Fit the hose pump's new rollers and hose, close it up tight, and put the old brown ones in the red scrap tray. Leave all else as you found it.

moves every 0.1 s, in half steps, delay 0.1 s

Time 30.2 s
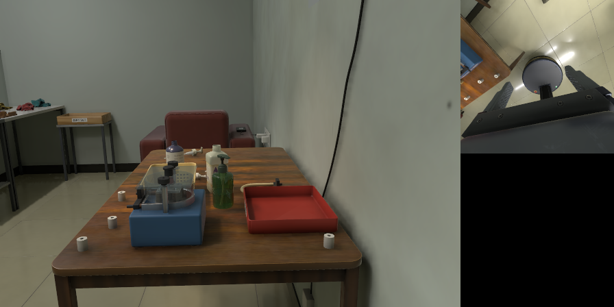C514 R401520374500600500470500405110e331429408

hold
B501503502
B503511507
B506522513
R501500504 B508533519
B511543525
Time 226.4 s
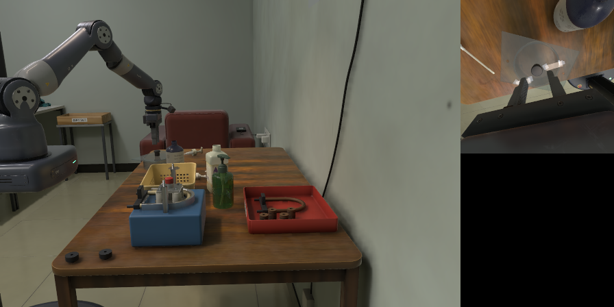C514 R417577637500600499502499400042e383470576

hold
hold
hold
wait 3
R501514497
R503530498
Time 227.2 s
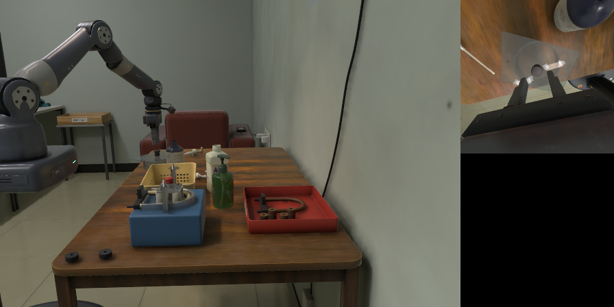C514 R417577636500600500502500400042e383470576

R503538498
R501536497
R499534498
R499526498
R499514498
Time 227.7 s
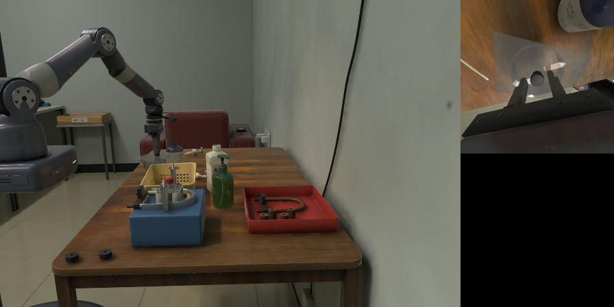C514 R418587636500600499502499400042e385476579

hold
hold
R499498498502500499460
R499498498500500500460
R499498498500500500461
hold
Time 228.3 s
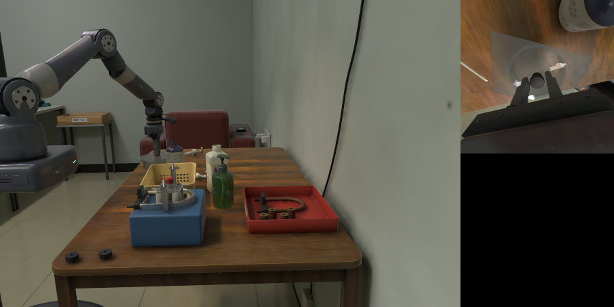C514 R418589636500600500502500400029e385477580

hold
hold
R499496498
R499480498
R499458498
R499430498
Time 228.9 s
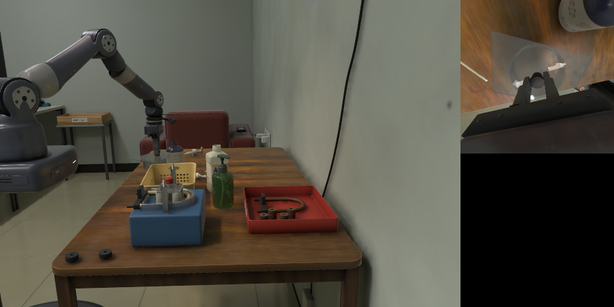C514 R418587636500600500502500400027e385476579

R499408498
R499394498
R500390496
R504386479
R510390457500496500500
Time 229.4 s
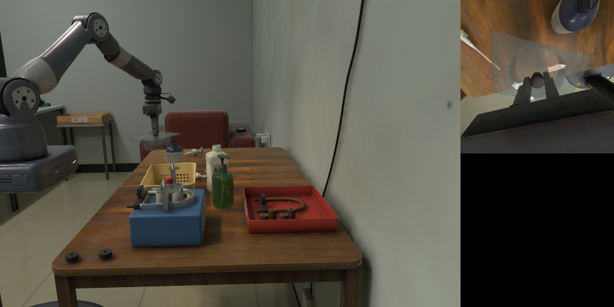C514 R418563636501600500502500400027e381463572

R516406431500494500500
R521422407500492500500
R524440392498490501500
R527452386498490501500
R528464383500490500500
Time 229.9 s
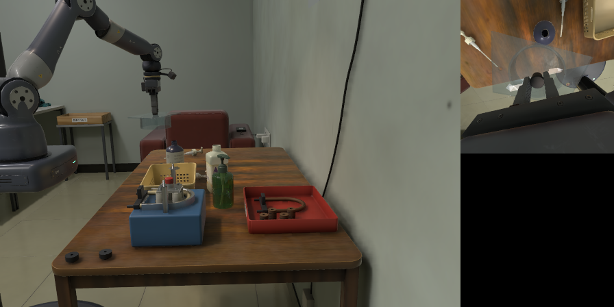C514 R423540616500600500508500400027e378446554

R528470380500490500500
R528474376500488500500
R527478378498488501500
R529484377498490501500
R528488376500490500500
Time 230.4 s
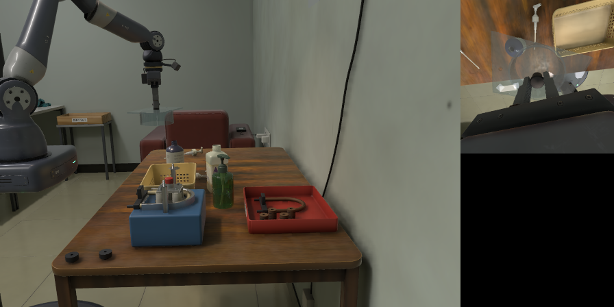C514 R431533585500600500518501402027e374435535

R528490376499488498500
R528492376499488498500
R530496375498490501500
R530498375498490501500
R530500375499488498500
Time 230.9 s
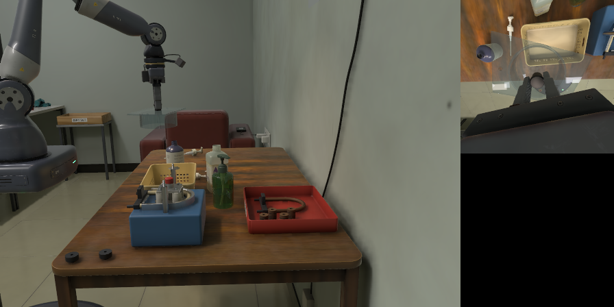C514 R438531552500600501528501404027e372431521

R529502377499488498500
R530504375497490499500
R530508375498490501500
R529510377500488500500
R530514375500488500500
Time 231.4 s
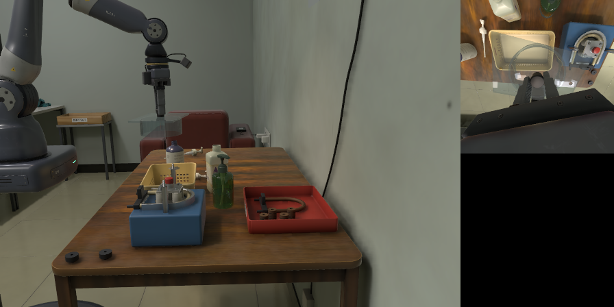C514 R446532519500600500538500407027e374431512

R530516375499490498500
R529520377497490499500
R529526377497490499500
R529532385500490500500
R523540407500492500500
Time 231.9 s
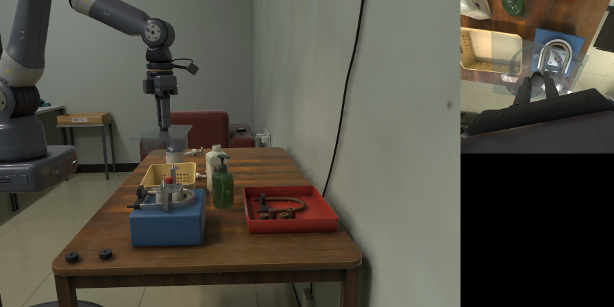C514 R454537486500600500547500412027e383435500

R516546436497494499500
R509552467497496499500
R502554492
R500548500
R498538501
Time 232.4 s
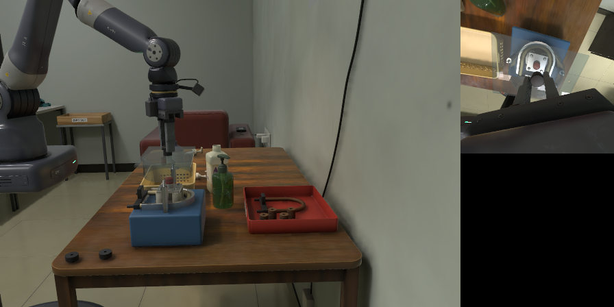C514 R458550471500600500551500414027e393442492

R498520501
hold
hold
hold
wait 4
R497496502498502504500
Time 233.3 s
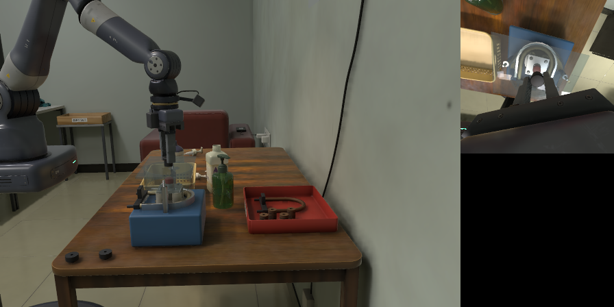C514 R458556472500600500551500414027e396444492

R497494502497504506500
R498498501
R498504501
R498510501
R498512501
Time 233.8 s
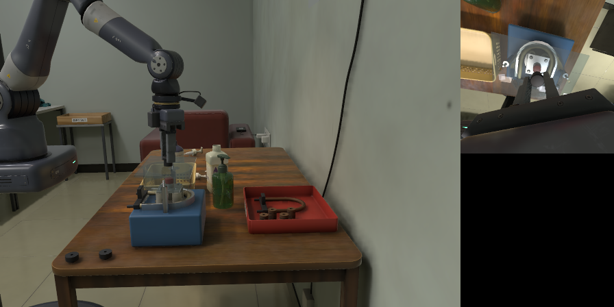C514 R458556472497600498550500413027e397445492

R497514499
R497514499
hold
hold
hold
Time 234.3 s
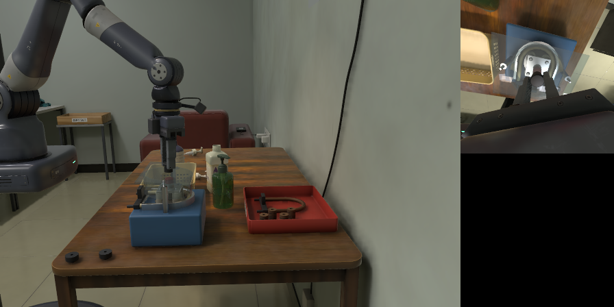C514 R458560472497600498550500413027e399446492

R498508501
R498516501498502501500
R498514501
hold
hold
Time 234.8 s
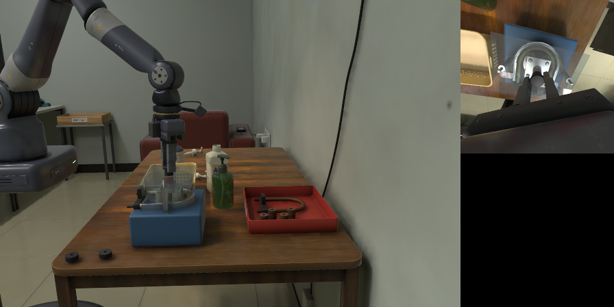C514 R458562472497600497549499413027e400447492

R497486499
R497470499
R500460500
R498464501
R498476501
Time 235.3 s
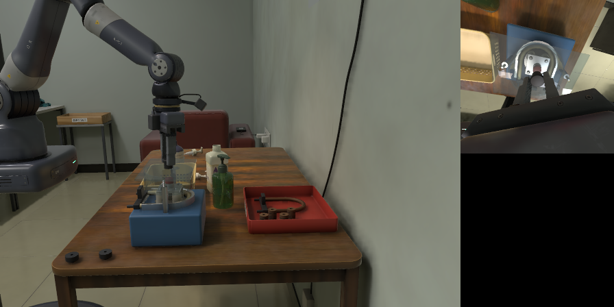C514 R458555472497600498549500413027e397444492

hold
hold
R499498498
hold
hold
R497504499
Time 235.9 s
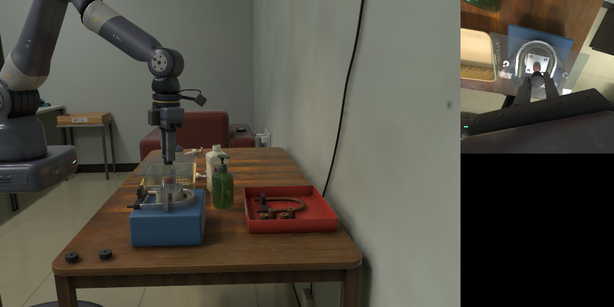C514 R458555472497600498549500413027e396444492

R497510499501500502500
R499512498
R499512498
R497512499
R498514501
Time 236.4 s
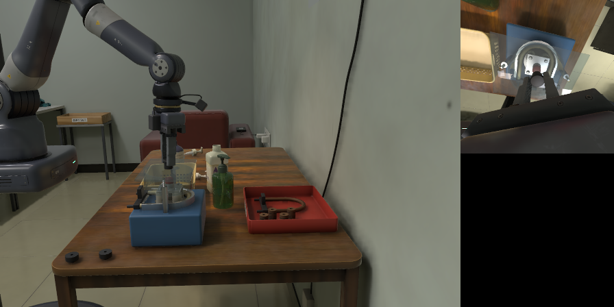C514 R458558471496600498549500413027e398446492

R498508501
hold
hold
R497508499
R497516499
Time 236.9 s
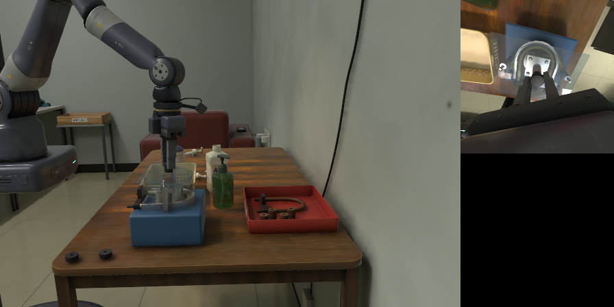C514 R458560472496600498549500413027e399446491

R498512501
R498502501
hold
hold
R498502501501500502515
hold
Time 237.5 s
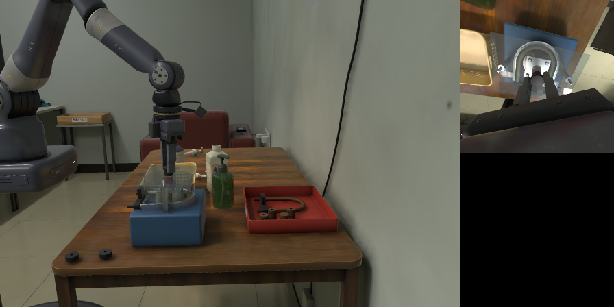C514 R458562472496600497549499413027e400447491

hold
R499498498
R499486498
R497462499
R490452494
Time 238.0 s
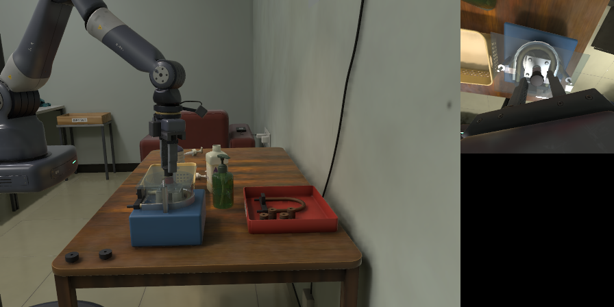C514 R458560471495600498549500413042e400447491

R474462483500502500500
R451486466502506499500
R427510449501508497500
R410530439501510497500
R405542434501510497500
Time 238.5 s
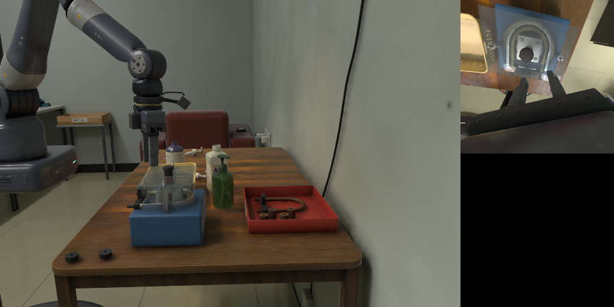C514 R446556463497600498545500411042e391442489

R406550436501510497500
R410554439501510497500
R410560439500510500500
R414564441500508500500
R421570446499508498500
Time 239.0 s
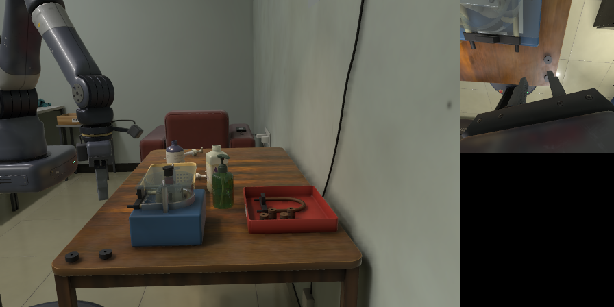C514 R421571446499600500537501407042e385442477

R427578449499508498500
R444574463500506500500
R468562479500504500500
R485542490
R494518497
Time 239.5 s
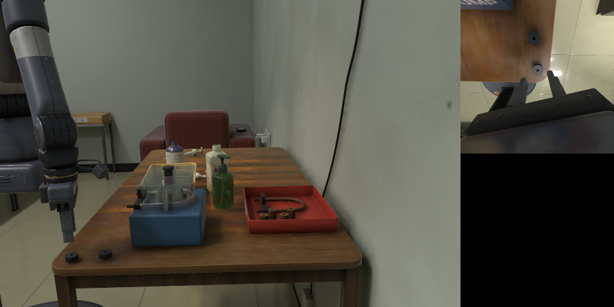C514 R407590436500600501531501405042e386452460

hold
hold
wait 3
R501500502
hold
hold
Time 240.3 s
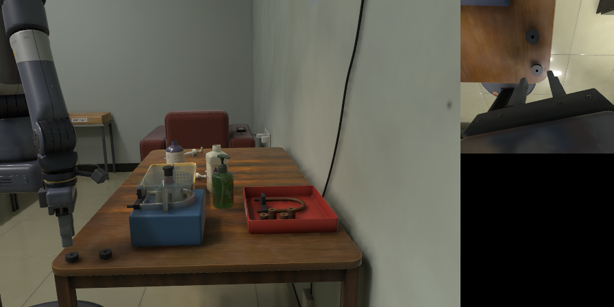C514 R407591436500600500532500405042e387454459

hold
R501518502
R501540502500502500500
R501552502
R501550502
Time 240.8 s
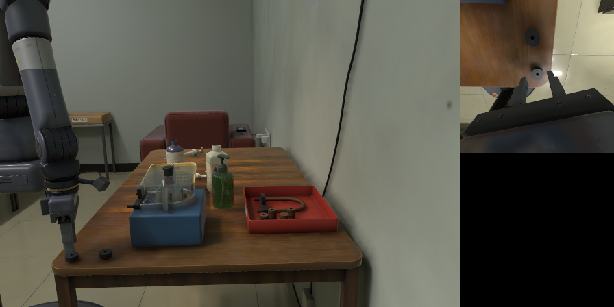C514 R407598436500600500531500405042e390460455

R500532500
hold
hold
hold
R499500503500500500460
R499500503500500500460
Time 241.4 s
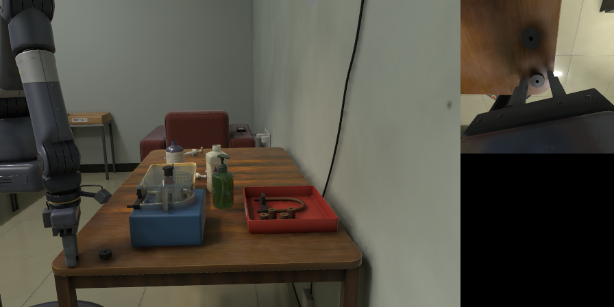C514 R407602436500600500531500405042e392463453

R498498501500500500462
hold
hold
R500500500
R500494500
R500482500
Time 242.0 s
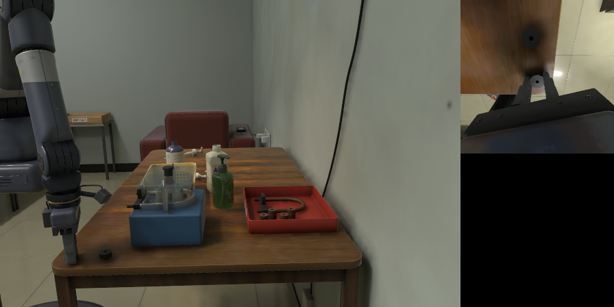C514 R407602436500600500531500405026e392463453

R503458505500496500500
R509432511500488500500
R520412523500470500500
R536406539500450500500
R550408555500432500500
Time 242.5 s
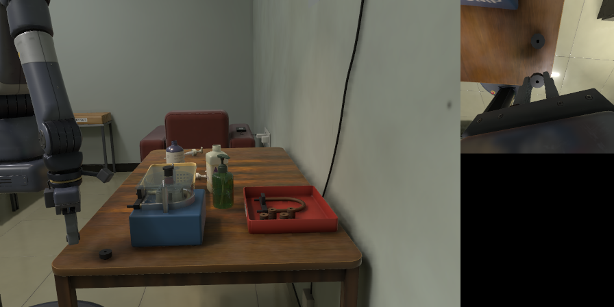C514 R410586439500600500545500411026e387449466

R557418564500418500500
R562428568502412499500
R565440569502410499500
R565450569502412499500
R563454570500410500500
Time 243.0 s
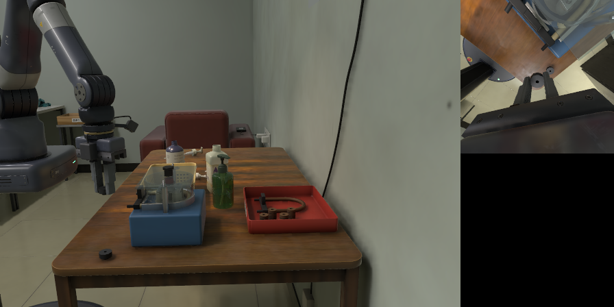C514 R425568455500600500592500461026e385440481

R563460570500410500500
R563466570502410499500
R566470571502408499500
R566474571500408500500
R562482568500412500500
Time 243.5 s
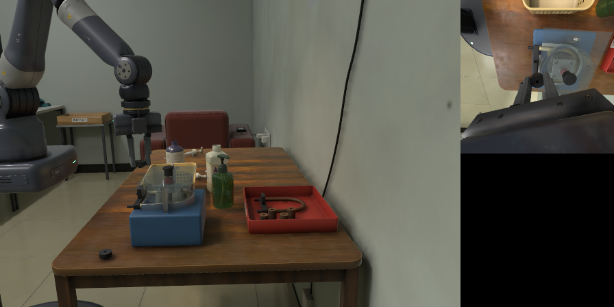C514 R442558474500600500590500543026e387438493

R560490565502416499500
R551502556502426499500
R536514539502448499500
R519516521502472499500
R507508508500488500500
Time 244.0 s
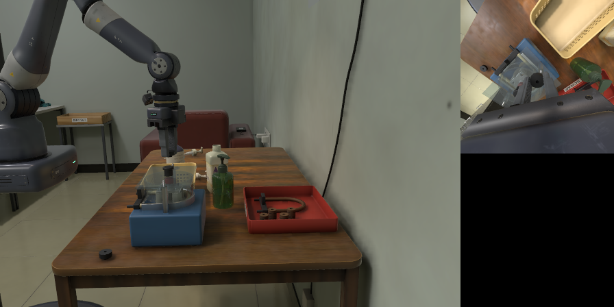C514 R457557490500600500541500591026e395442500

hold
hold
R497500499
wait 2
R496500498
hold
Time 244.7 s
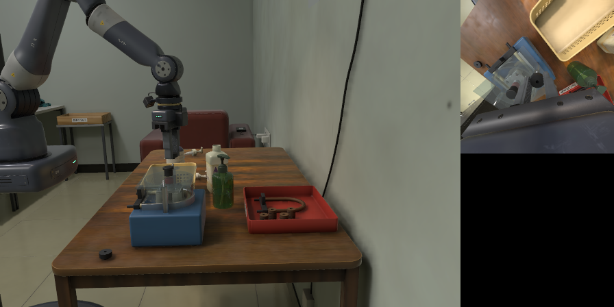C514 R458558491500600500536500593026e396443500

hold
hold
R500504500
R500510500
R500514500
R497514499
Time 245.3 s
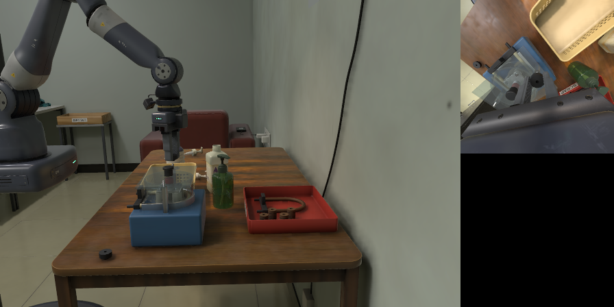C514 R458560491500600500536500593026e397443500

R497516499
R499518498
R500512500
hold
hold
R498502501500546500500
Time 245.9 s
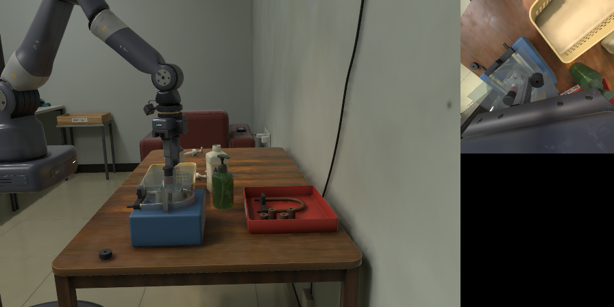C514 R457563491500600500536500593026e399445500

R498502501500592500500
R498502501500614500500
R498502501500614500500
R498502501500612500500
R498502501500614500500
